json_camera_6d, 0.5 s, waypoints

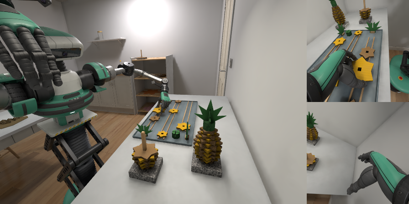R -221 -46 277, 7 94 35, 83 14 -54, 96, tips 15 -12 123, 21 106 124, 4 106 125, -13 107 122, -28 104 102. L 46 57 1055, -33 93 19, -29 -29 91, 50, tips 15 -1 125, 15 -89 126, 6 -44 69, -9 -40 61, -21 -39 55. Base. Camera 468, -7 -93 -35
{"right": {"position": [-0.221, -0.046, 0.277], "rotation": [0.558, -0.326, 0.763, 0.827, 0.139, -0.545], "gripper": 0.096, "thumb": [0.015, -0.012, 0.123], "index": [0.021, 0.106, 0.124], "middle": [0.004, 0.106, 0.125], "ring": [-0.013, 0.107, 0.122], "little": [-0.028, 0.104, 0.102]}, "left": {"position": [0.046, 0.057, 1.055], "rotation": [-0.900, -0.241, -0.363, -0.289, -0.292, 0.912], "gripper": 0.050, "thumb": [0.015, -0.001, 0.125], "index": [0.015, -0.089, 0.126], "middle": [0.006, -0.044, 0.069], "ring": [-0.009, -0.040, 0.061], "little": [-0.021, -0.039, 0.055]}, "base": [0.000, 0.000, 0.000]}

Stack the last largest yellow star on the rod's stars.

{"right": {"position": [-0.221, -0.045, 0.276], "rotation": [0.558, -0.327, 0.763, 0.827, 0.139, -0.545], "gripper": 0.096, "thumb": [0.015, -0.012, 0.123], "index": [0.021, 0.106, 0.124], "middle": [0.004, 0.106, 0.125], "ring": [-0.013, 0.107, 0.122], "little": [-0.028, 0.104, 0.102]}, "left": {"position": [0.041, 0.062, 0.930], "rotation": [-0.903, -0.248, -0.349, -0.270, -0.304, 0.914], "gripper": 0.035, "thumb": [0.015, -0.014, 0.126], "index": [0.016, -0.077, 0.126], "middle": [0.006, -0.044, 0.063], "ring": [-0.009, -0.041, 0.057], "little": [-0.021, -0.041, 0.052]}, "base": [0.000, 0.000, 0.000]}
